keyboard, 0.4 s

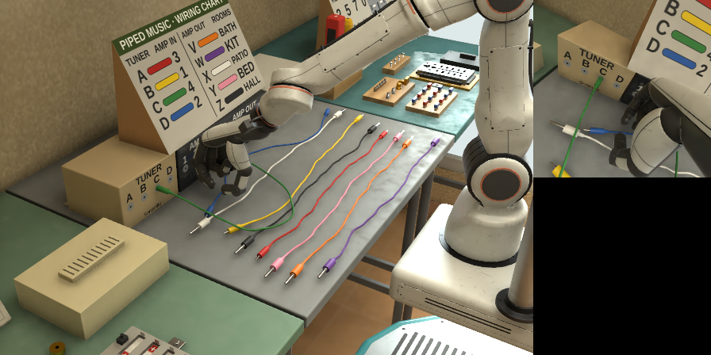R -100 769 1200, -12 98 -14, -79 -1 61, 7, tips 24 46 155, 25 88 157, 9 62 105, -14 57 94, -30 56 84. Base. Camera 800, 0 52 85, 100 0 0

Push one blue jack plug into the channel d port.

> a6 r4 s6 x1
